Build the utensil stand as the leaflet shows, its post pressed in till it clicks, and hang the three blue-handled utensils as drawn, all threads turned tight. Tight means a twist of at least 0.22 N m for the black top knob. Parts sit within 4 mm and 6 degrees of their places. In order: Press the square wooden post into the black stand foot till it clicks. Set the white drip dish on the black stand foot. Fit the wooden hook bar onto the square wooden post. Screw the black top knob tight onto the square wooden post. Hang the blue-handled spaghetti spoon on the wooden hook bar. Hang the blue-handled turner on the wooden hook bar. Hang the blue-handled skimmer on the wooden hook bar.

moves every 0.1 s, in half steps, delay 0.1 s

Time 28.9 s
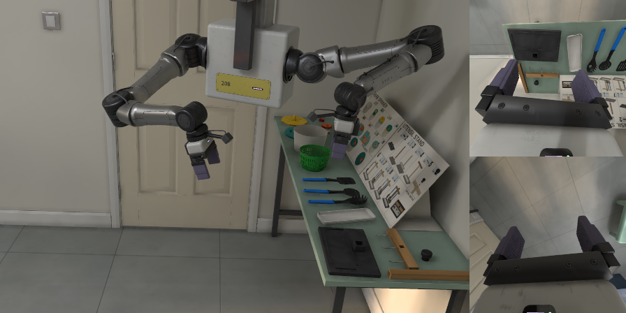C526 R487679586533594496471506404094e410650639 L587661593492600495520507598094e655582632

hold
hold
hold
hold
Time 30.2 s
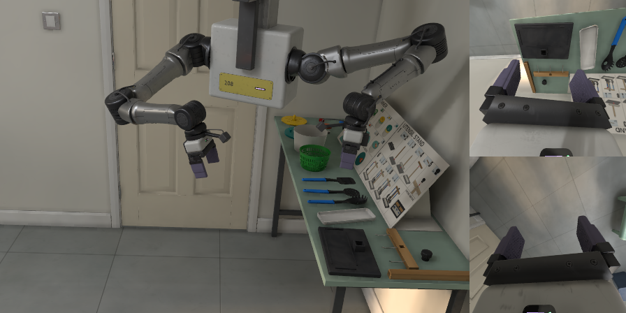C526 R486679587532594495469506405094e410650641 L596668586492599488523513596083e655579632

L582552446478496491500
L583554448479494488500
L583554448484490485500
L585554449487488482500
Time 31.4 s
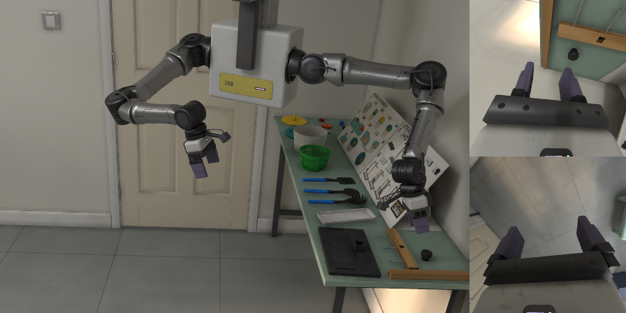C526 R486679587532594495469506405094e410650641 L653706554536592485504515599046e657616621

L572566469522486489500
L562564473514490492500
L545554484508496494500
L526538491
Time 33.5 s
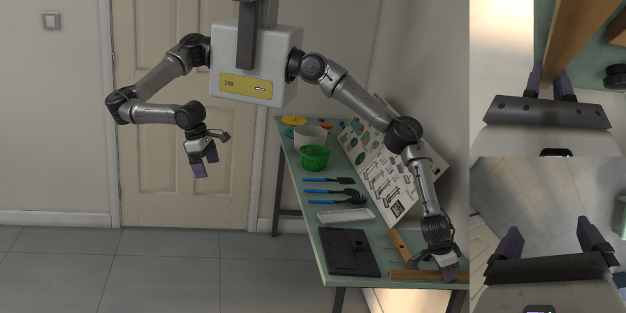C526 R486679587532594495469506405094e410650641 L676739548544590502496500600022e643651613

hold
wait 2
L499486498
L497474492501502502500
L490472473499512506500
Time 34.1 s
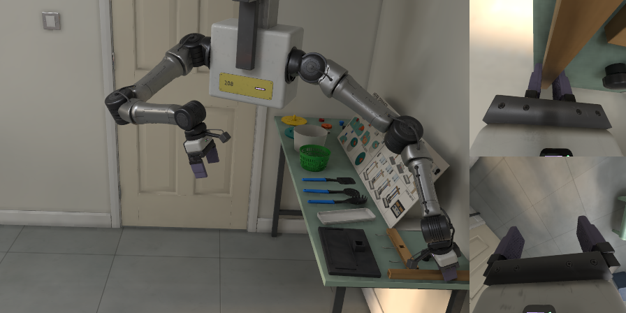C526 R486679587532594495469506405094e410650641 L676738548544590502496500600021e644650613

L474476452497522512500
L464478445495532516500
L461476444494540519500
L462474449491544522500
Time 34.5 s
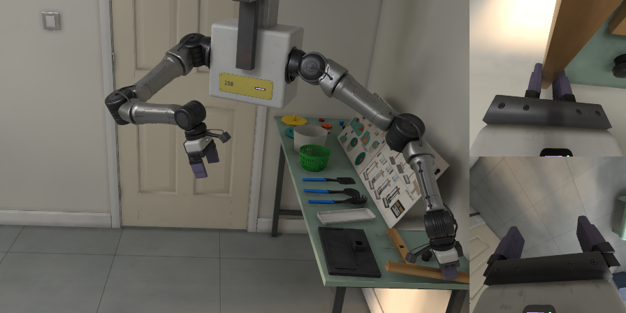C526 R486679587532594495469506405094e410650641 L671733539536593494511502599021e644648612

L461474454488544521500
L460472460487542520500
L456472465487542520500
L456468471484542519500
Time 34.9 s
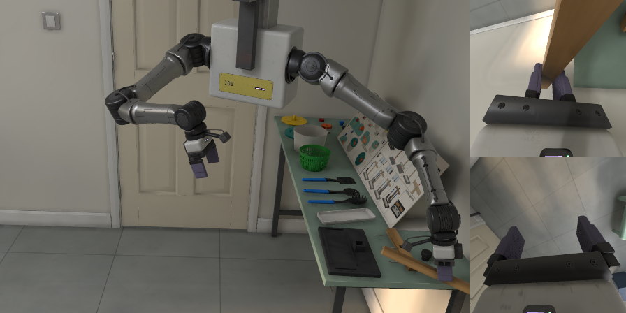C526 R486679587532594495469506405094e410650641 L661726528515596476545515588021e645646612

L455466473480542520500
L454466479477540520500
L454466485475538516500e519478516
L453464490471536514500
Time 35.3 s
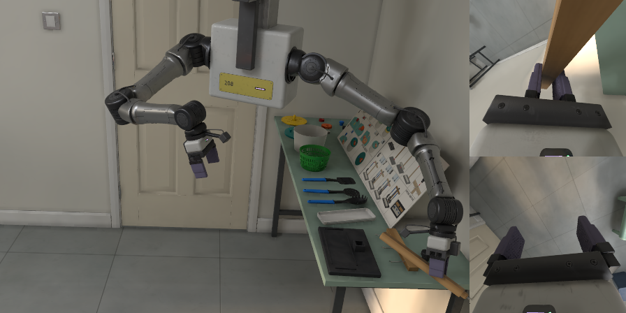C526 R486679587532594495470506405094e410650641 L653720523494592462564533570021e648643615

L451462494468534514500
L453462500467532512500
L452460503464530512500
L450460507460528510500
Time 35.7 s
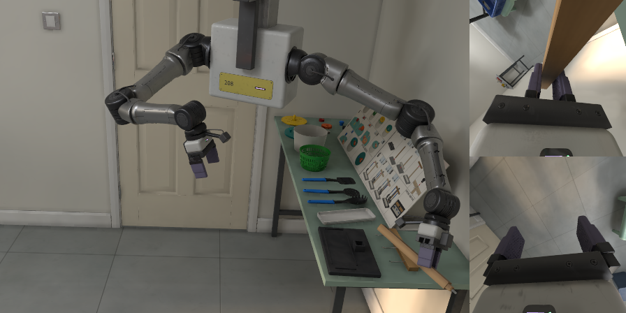C526 R486679587532594495470506405094e410650641 L642712522474580446574552542021e653638620

L451460511457524509500
L455462516456520505500
L458462521454514502500
L461460524450508500500
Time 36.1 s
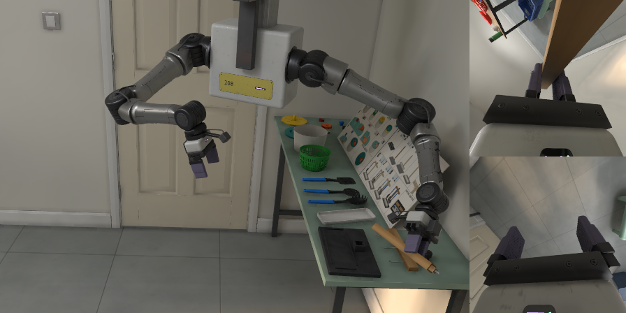C526 R486679587533594495469506405094e410650641 L632703524459559430576565509021e656641630

L463458527450504497500
L464460529451500494500
L466462531451498491500
L466464535453494490500
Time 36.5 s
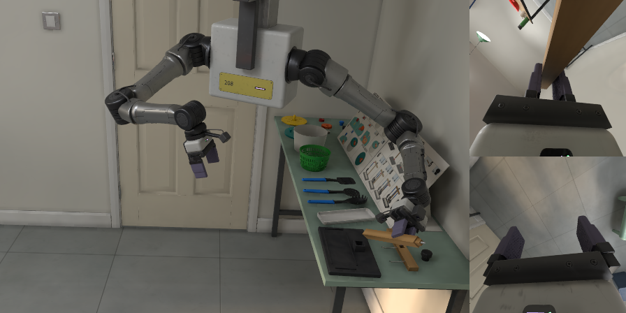C526 R486679587533594495469506405094e410649641 L623694531458528414578559481021e650665652

L469466538453488487500
L473468540455484486500e412600566
L472470543458482484500e394598562
L475472546460480483500e371596554
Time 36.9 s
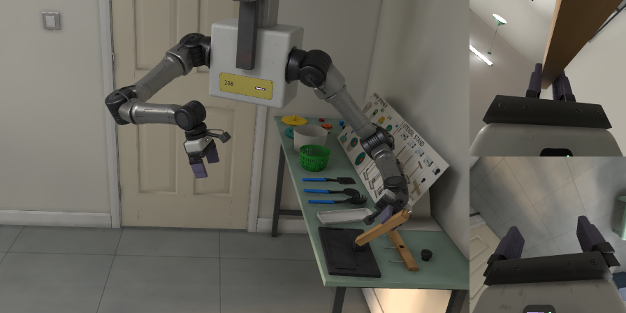C526 R486679587532594495469506405094e410650641 L617687538466504406585544471021e637681663

L477474550461478481500
L479478553463476480500
L483480558464472479500
L485482564466470478500
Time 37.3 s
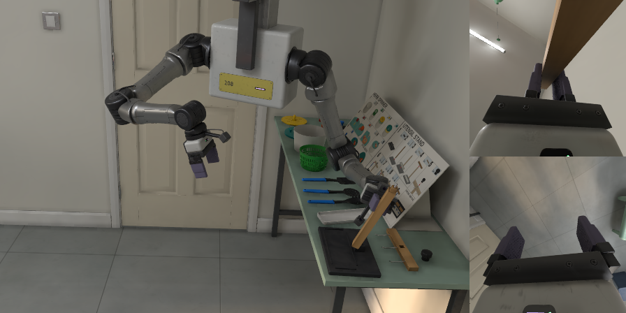C526 R486679587532594495469506405094e410650641 L612682549481480404594523477021e606700673

L488488571469472478500
L497498577474476482500
L506506578480480487500e400494527
L509510563490490493500e450492530
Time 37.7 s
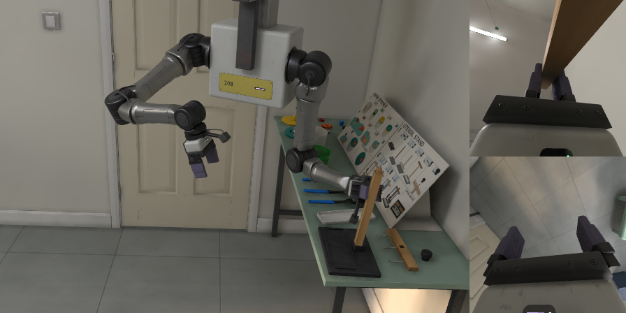C526 R486679587532594495469506405094e410650641 L610679564496461408600504494021e571706677

L512514543e490494530
L510508520e507496520
L504502505e506498508
Le503500500
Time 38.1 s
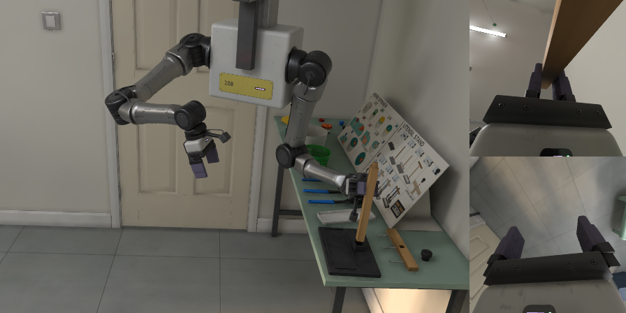C526 R486679587532594495470506405094e410650641 L612681575499457410600500499021e565704683

hold
hold
L502508499e504500502
L500516497e505500504
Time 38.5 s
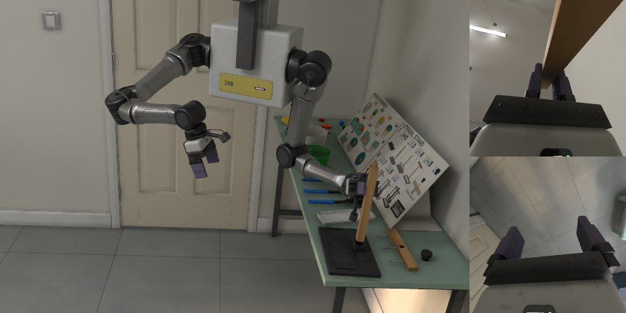C526 R486679587532594495469506405094e410650641 L612682575499457410600500498021e565704683

L500520500e505500504
L500518500e506500505
L500518500e503500500
L500516500e496500498
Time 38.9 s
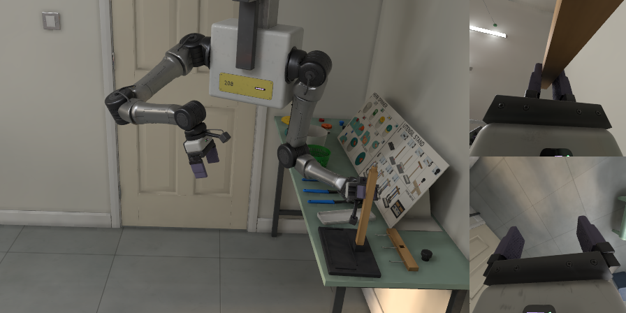C526 R486679587532594495469506405094e410650641 L612685574498457410600500498021e567704684

L499510498e496500498
Le499500498
hold
L500498500
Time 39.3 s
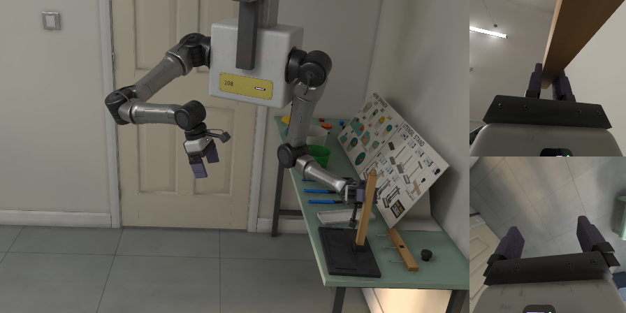C526 R486679587532594495469506405094e410650641 L612688574499457410600500498021e566704683

L500500500
L500508500
L500514500
L499516498
L499516498
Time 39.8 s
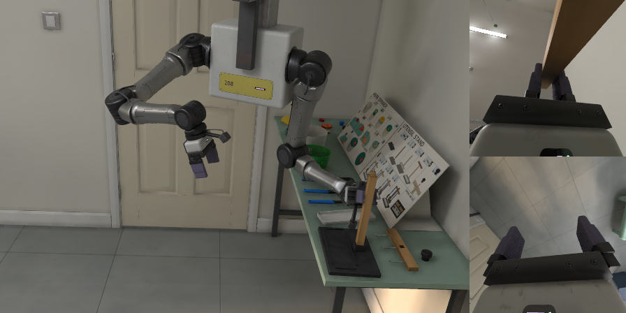C526 R486679587532594495469506405094e410650641 L612689574498457410600500498021e566704683

L500516500
L500522500
hold
L499520498
